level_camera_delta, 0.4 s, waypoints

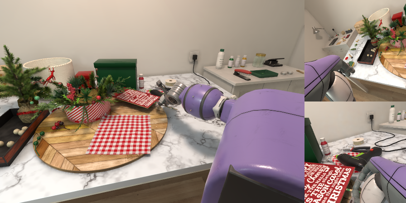R 29 400 723, -58 75 31, 48 0 88, 0, tips 18 37 106, 19 51 108, 7 45 63, -10 42 56. L -210 44 119, 0 100 0, 85 0 -52, 96, tips 15 12 123, 21 -106 124, 4 -106 125, -13 -107 122. Camera 1185, 0 47 88, 100 0 0

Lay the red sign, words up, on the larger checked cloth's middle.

R502501498500500500500t503522484i505480482m500500500r500501500 L500500500
